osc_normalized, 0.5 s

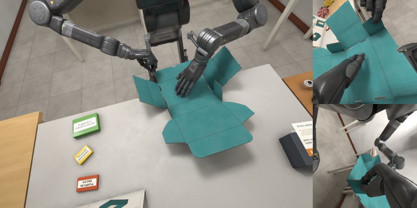R 257 -137 863, 45 31 -84, -23 95 23, 0, tips 16 39 125, 24 52 126, 7 52 124, -10 41 57, -21 41 52. L 348 51 822, -9 29 -95, -35 88 31, 30, tips 55 -104 74, 26 -143 97, 4 -154 101, -18 -145 98, -40 -123 86. Base. Camera 797 -138 1467, -49 -2 -87, 18 98 -12

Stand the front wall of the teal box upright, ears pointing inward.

[0.215, 0.037, 0.083, 0.006, 0.330, -0.077, 1.00, 0.000, 0.000, 0.000, 0.000, 0.000, 0.000, 0.000, 0.000, 0.000, 0.000, 0.000, 0.000, -0.005, 0.010, -0.010, 0.000, 0.000, 0.000, 0.000, 0.000, 0.000, 0.68, 0.000, 0.000, 0.000, 0.000, 0.000, 0.000, 0.004, 0.006, 0.007, 0.000, 0.000, 0.000, 0.000, 0.000, 0.000, 0.000, 0.000, 0.000]
